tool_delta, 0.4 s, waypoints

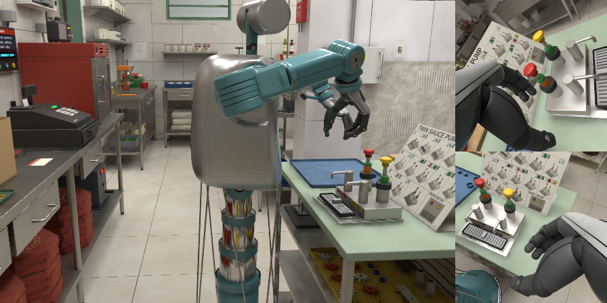R 302 194 1095, -35 83 43, 93 33 14, 40, tips 15 19 125, 21 74 125, 4 74 125. L 411 295 1520, 1 100 -1, -73 2 69, 63, tips 15 -8 124, 24 -86 125, 6 -86 125. Base. Camera 529, 0 23 97, 100 0 0

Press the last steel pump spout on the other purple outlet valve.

R499501500500500500499t500500500i500499500m500500499 L491512516499500500501t500500500i500500500m500499500 B500501500
